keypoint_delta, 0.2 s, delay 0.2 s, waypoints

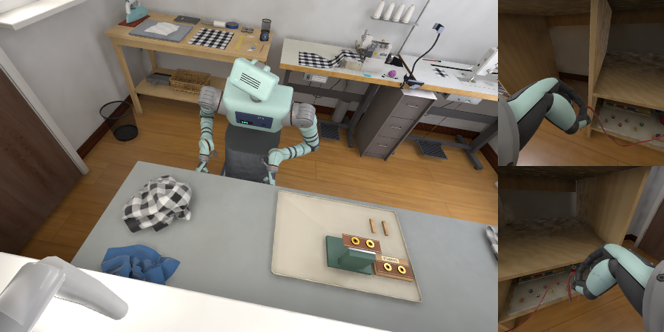R -153 1010 726, 43 74 -52, -77 -1 -64, 0, tips 14 33 91, 16 44 92, 6 38 53. L 159 1011 691, -58 74 -33, -50 0 87, 0, tips 15 -32 91, 16 -43 92, 5 -38 53. Base. Camera 1558, 7 76 65, 100 -9 0

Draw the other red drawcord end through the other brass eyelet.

R500501499503501502496501497t502510495i502491495m500499501 L500501499497500503501500495t502490495i502508495m500500500 B499500502
